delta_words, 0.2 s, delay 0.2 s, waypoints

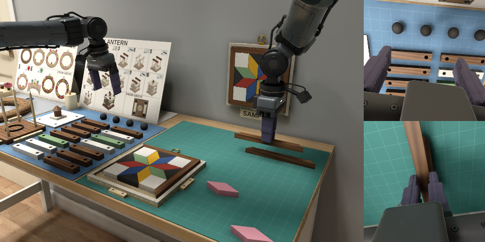R 239 351 811, 0 100 0, 54 0 84, 16. L -264 279 1076, 10 99 13, 79 0 -62, 94. Base. Camera 1219, 0 35 94, 100 1 0

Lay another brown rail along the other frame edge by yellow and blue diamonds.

R left 57 up 6 near 25 tipaway 0 close 8 L away 1 B500500500
